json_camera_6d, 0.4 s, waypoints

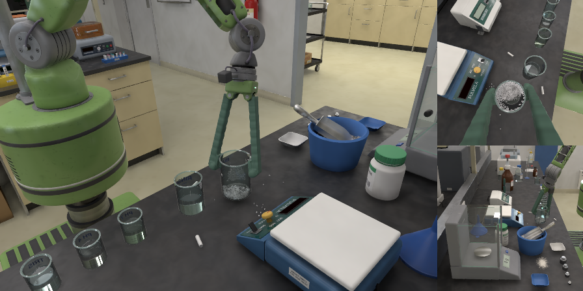R 41 53 807, -8 98 19, -91 -15 38, 84. Camera 547, -7 -87 -49
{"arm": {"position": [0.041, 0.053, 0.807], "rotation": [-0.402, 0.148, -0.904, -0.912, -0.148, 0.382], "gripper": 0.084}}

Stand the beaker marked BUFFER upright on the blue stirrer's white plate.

{"arm": {"position": [0.036, -0.014, 0.768], "rotation": [-0.403, 0.148, -0.903, -0.912, -0.148, 0.382], "gripper": 0.068}}
